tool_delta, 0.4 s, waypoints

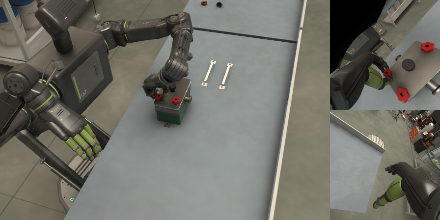R -278 736 611, 0 100 0, 88 0 -48, 96, tips 15 -12 123, 21 106 124, 4 106 125, -13 107 122, -28 104 102. L -89 956 1005, 0 100 0, 81 0 -58, 21, tips 20 -28 124, 24 -66 125, 6 -63 125, -10 -43 56, -22 -42 51. Base. Camera 1092, -5 72 70, 100 7 0

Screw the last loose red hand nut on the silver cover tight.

R500500500500500500500t500500500 L503501499500501501507t500504500i500495500m499496500r500500500l501501501 B500500500
